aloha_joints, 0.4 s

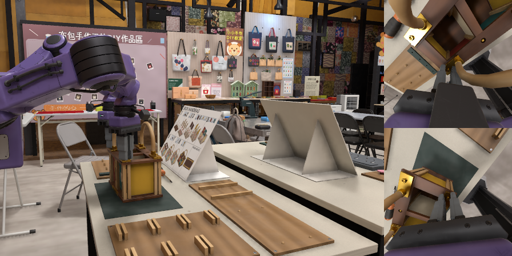R joints 117 45 69 121 -45 -96 -25, 409 -129 144, 0 0 -100, -82 -57 0, 15. L joints 137 23 49 114 -33 -71 30, 416 71 145, 0 -1 -100, -82 -57 1, 15. Torso joints 685. Base. Camera 143 -1082 363, 46 88 -14, 89 -46 0
[2.395, 0.393, 0.856, 1.995, -0.579, -1.237, 0.516, 0.16, 2.040, 0.786, 1.208, 2.109, -0.793, -1.668, -0.431, 0.16, 0.685, 0.000, 0.000, 0.000]

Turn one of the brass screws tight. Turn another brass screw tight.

[2.203, 0.516, 1.049, 1.992, -0.700, -1.434, -0.283, 0.07, 2.215, 0.726, 1.027, 2.109, -0.756, -1.513, 0.439, 0.07, 0.685, 0.000, 0.000, 0.000]
